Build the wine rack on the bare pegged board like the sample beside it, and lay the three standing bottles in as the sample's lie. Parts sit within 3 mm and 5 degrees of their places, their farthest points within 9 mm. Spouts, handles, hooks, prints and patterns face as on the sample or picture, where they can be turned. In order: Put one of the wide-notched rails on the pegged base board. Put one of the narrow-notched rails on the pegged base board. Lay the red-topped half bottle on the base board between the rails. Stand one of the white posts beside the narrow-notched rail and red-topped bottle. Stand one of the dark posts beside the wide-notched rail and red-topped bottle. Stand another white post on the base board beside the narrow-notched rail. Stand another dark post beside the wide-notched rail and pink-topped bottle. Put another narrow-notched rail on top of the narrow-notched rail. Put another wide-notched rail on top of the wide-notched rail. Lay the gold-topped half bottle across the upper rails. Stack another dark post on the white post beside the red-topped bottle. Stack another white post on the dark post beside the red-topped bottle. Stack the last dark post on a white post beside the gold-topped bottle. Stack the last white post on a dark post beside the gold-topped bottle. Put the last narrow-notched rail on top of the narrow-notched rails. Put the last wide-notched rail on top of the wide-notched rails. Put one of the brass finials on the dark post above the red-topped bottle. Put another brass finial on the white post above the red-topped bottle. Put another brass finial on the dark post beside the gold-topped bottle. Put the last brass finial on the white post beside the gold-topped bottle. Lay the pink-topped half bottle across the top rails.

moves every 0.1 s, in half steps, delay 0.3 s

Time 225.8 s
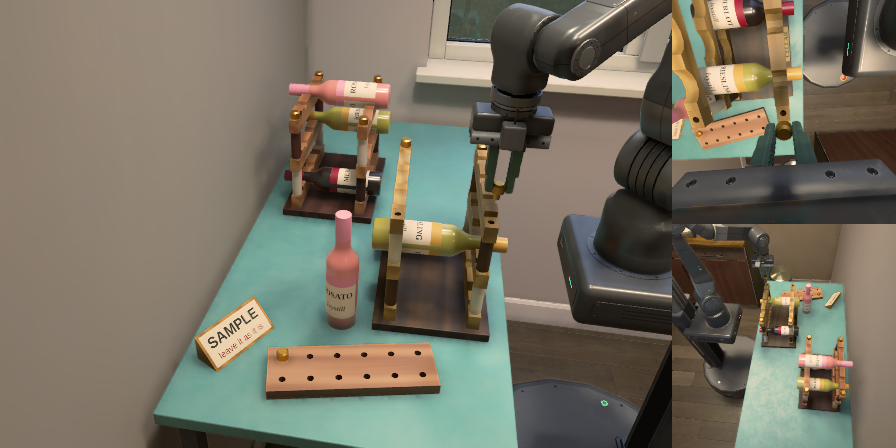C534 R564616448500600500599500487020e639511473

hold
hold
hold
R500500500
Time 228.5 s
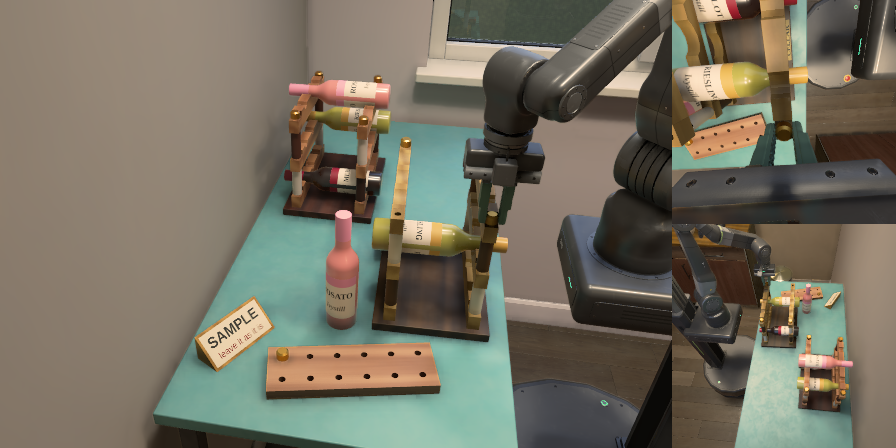C534 R564630447500600500599500487020e631511469

hold
R500486500
R500464500
R495446498
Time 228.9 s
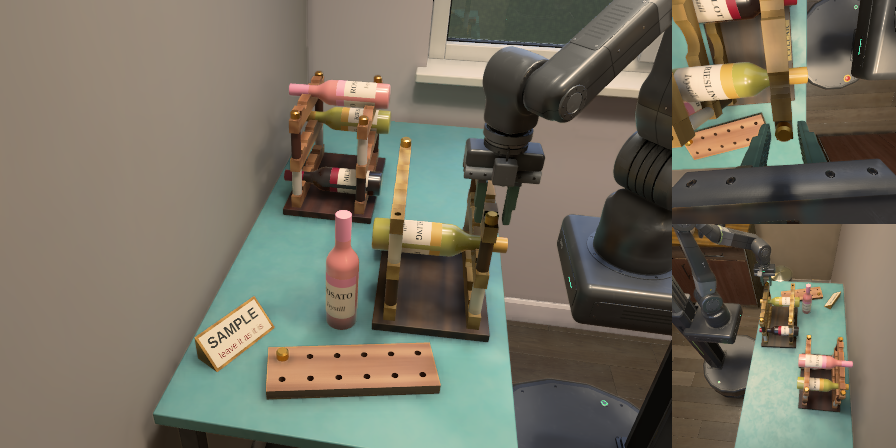C534 R564630447500600500599500487033e631511469

R482438495
R462458490
R439496485
R421530480
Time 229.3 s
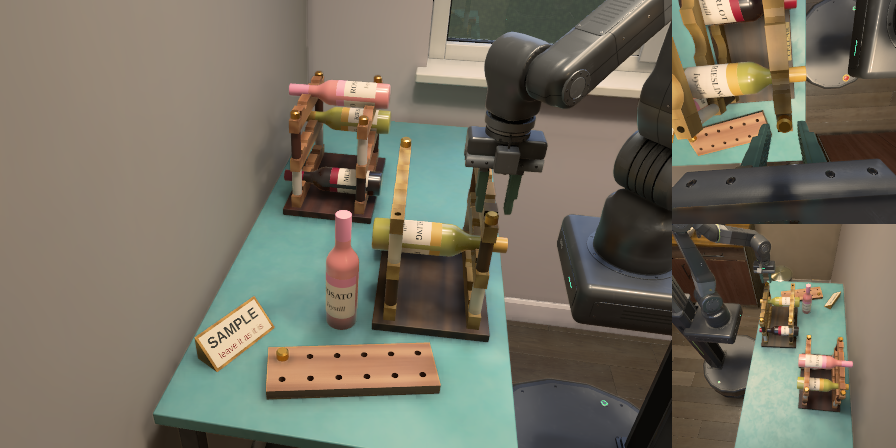C534 R564623447500600500599500487033e635511471

R413548478
R413554478
R414556479
R414554479
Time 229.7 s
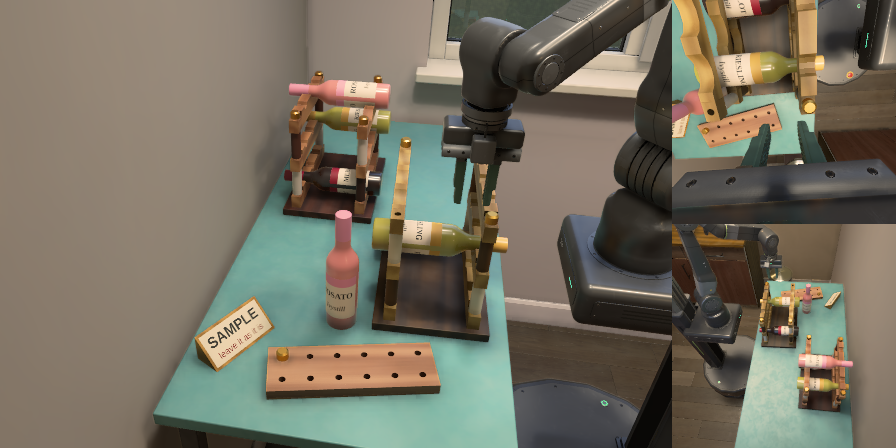C534 R552620444500600500599500487033e626512466

R413554478
R413554478
R415554477
R416554479
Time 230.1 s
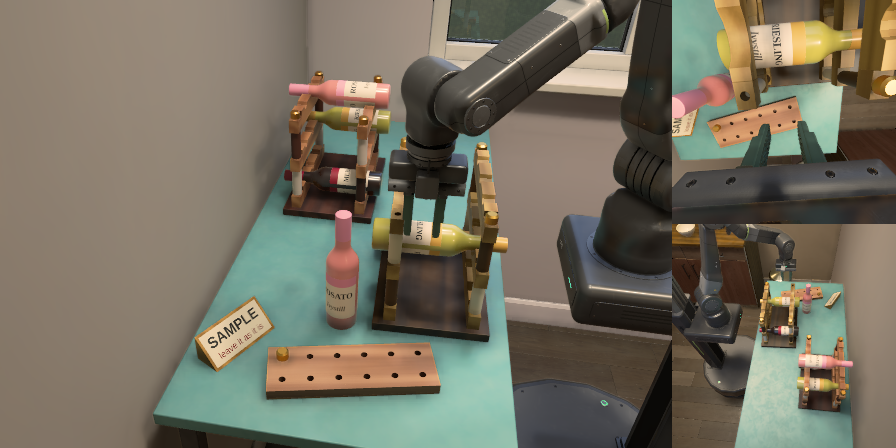C534 R533632439501600500599499487033e605519456

R416554479
R414554479
R414552479
R416552479
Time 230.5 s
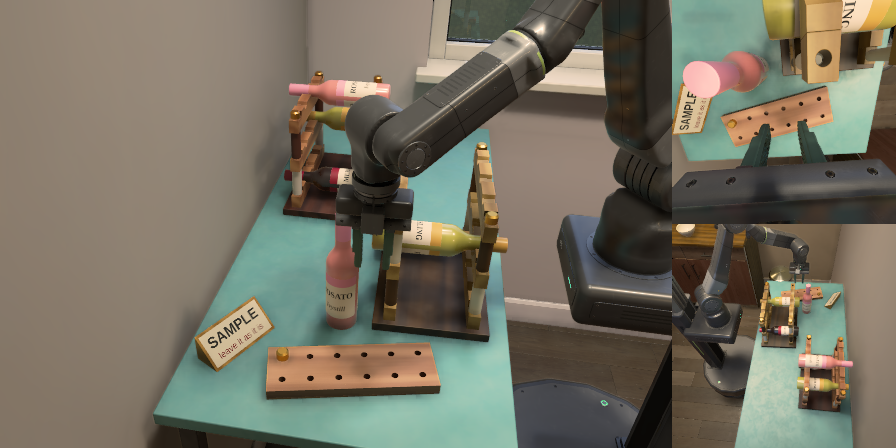C534 R514644434501600500599499487033e586530449

R416552479499500503500
R421556480
R434560483
R456558488
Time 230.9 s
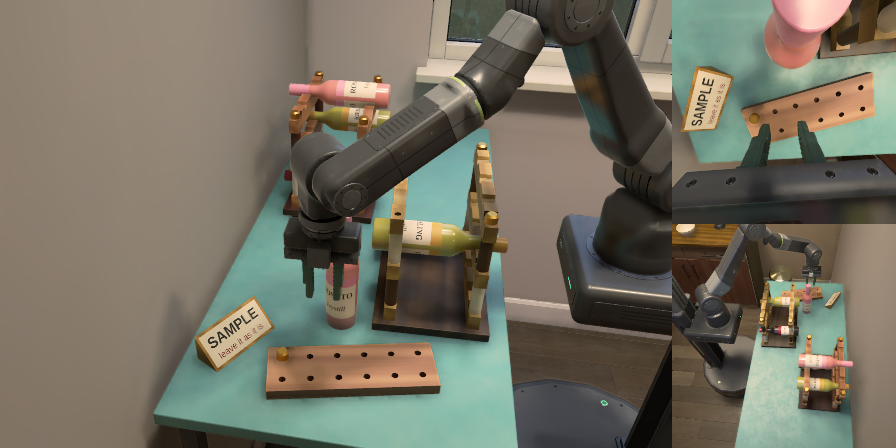C534 R495656429501600500599499487033e569545443

R480550496
R496534500
R503514501
hold
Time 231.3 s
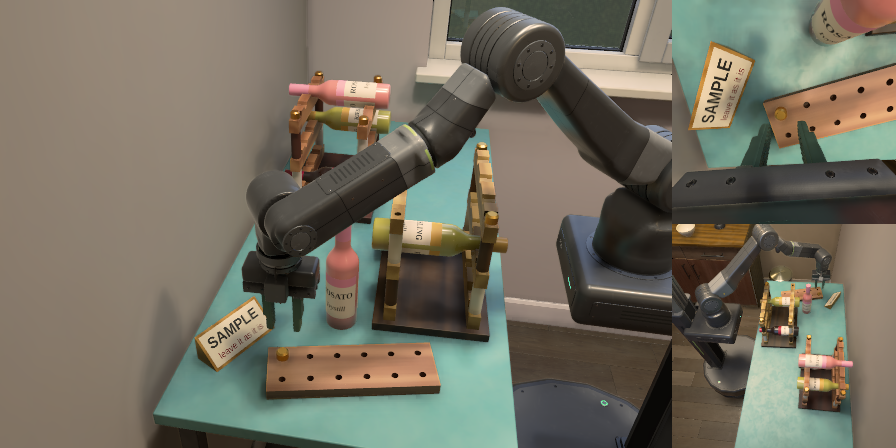C534 R481669425501600500599500487033e558561439

hold
hold
hold
hold
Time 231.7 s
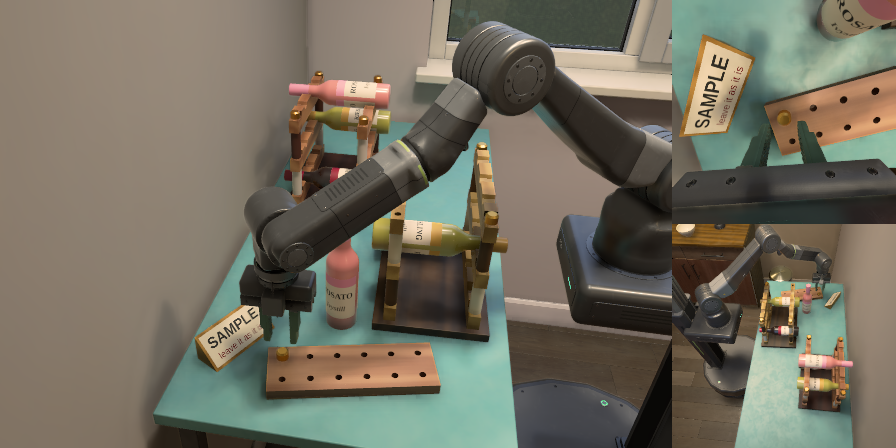C534 R480674424500600500599500487033e556564439

R504496503
hold
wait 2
R503520501
R503542501500502500500
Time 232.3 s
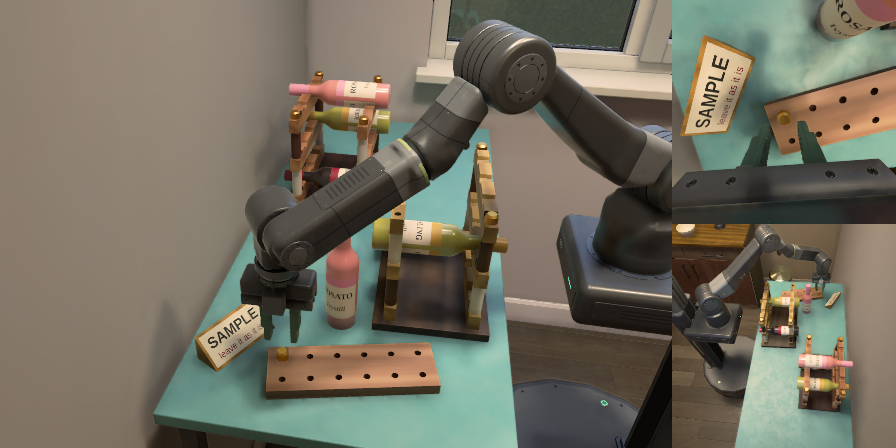C534 R480674425500600500599500487033e556563439

R503550501
R501540502
R501522502
hold
R503498501
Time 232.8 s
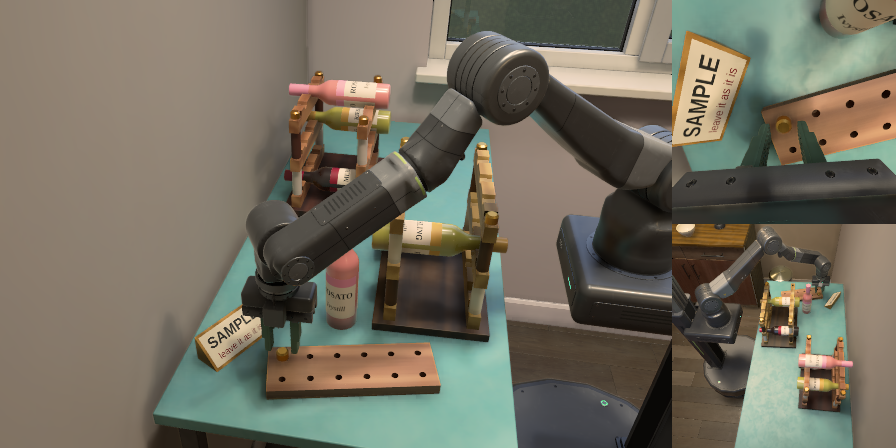C534 R480681425500600500599500486033e554568438

R503498501500500500467
hold
hold
hold
hold
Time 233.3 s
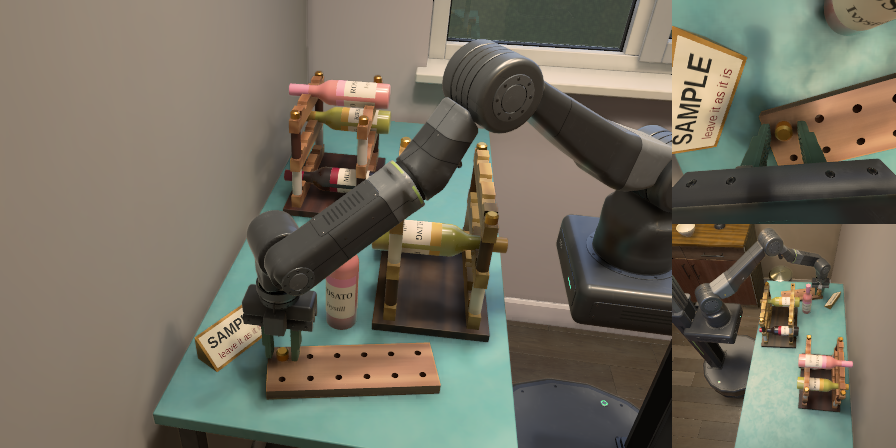C534 R480684425500600500599500486033e553569438

hold
R503494501
R503478501
R501456502
R504432503
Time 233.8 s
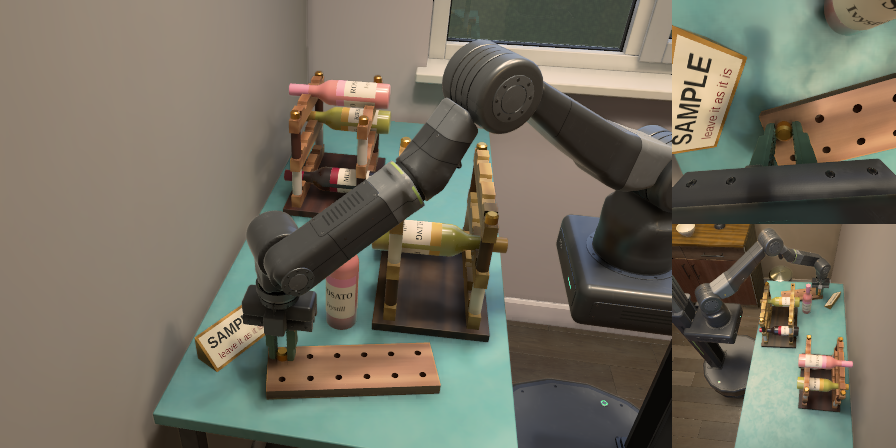C534 R480684425500600500599500486020e553570438

R504412505
R512400507
R524398513
R540404523
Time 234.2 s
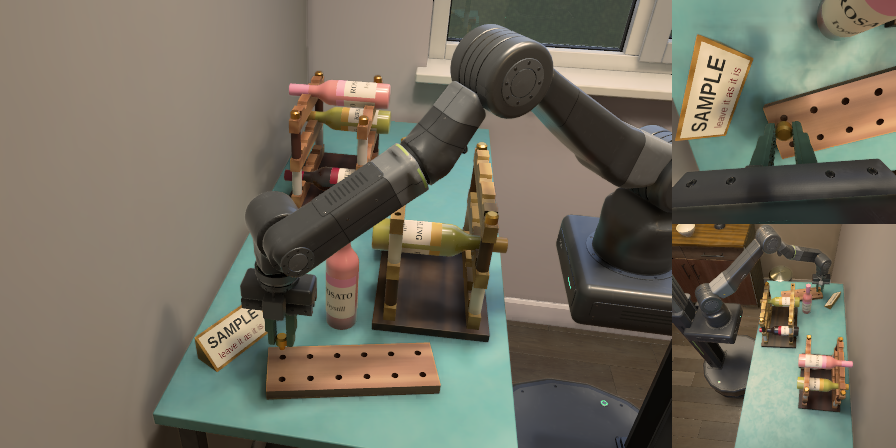C534 R480674425500600500599500486020e556565439

R551410531
R560418537
R568426540
R571430541
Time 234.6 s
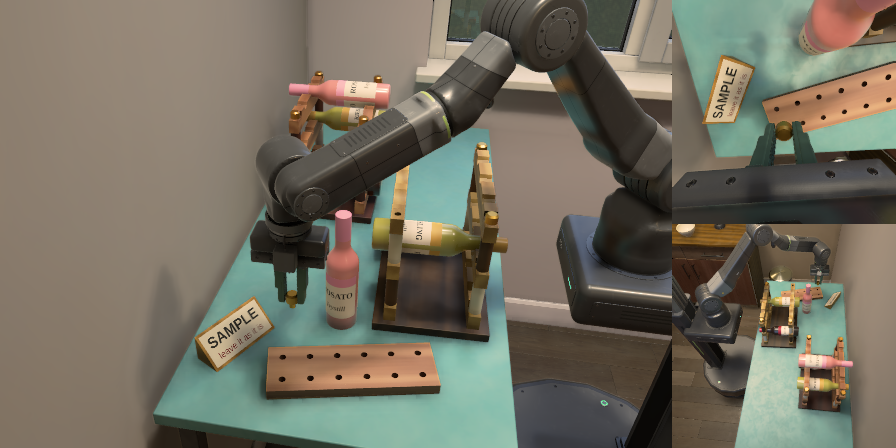C534 R486653428500600500599500486020e564551443

R571430541
R572428543
R572428543
R572430543
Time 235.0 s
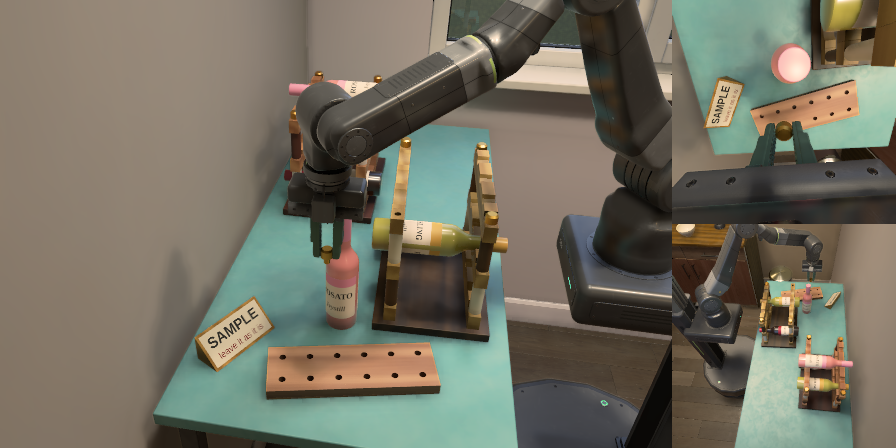C534 R500637437500600500599500486020e578535450

R571432541
R568434538
R559444534
R544476526
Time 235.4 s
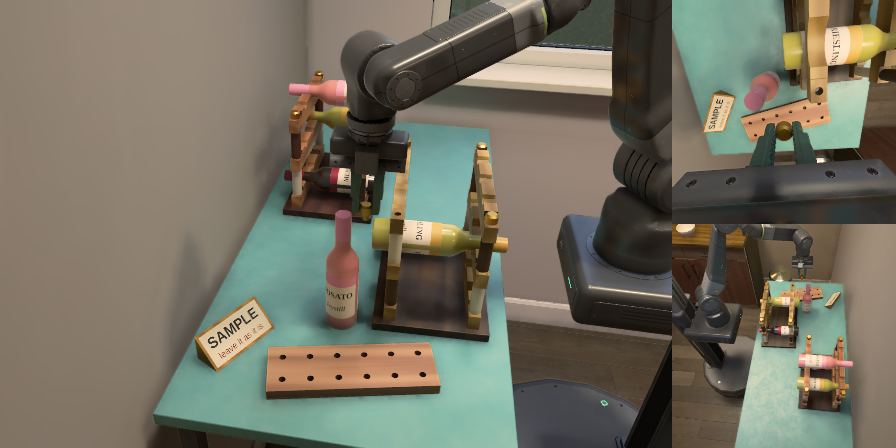C534 R515622446500600500599500486020e595523457

R528508515
R512530507
R504536505
R501524502
